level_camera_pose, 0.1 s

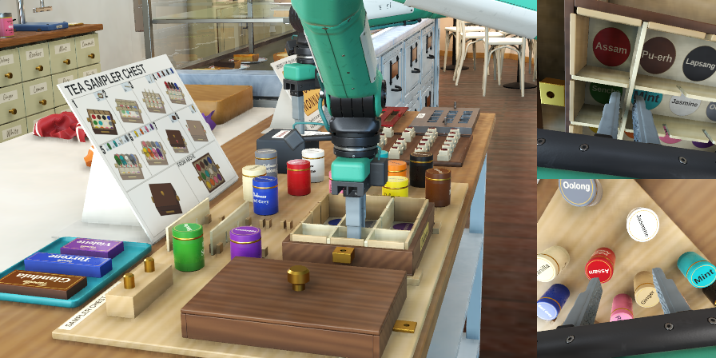R 79 314 1563, 0 100 -1, 83 0 56, 61. L 117 397 1158, 0 100 0, 31 0 95, 16. Base. Camera 451, -1 26 97, 100 3 0
R520578641500600499583500556061 L529599540500600500531500595016 B500500500

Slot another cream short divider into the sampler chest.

L529596540500600500531500595016
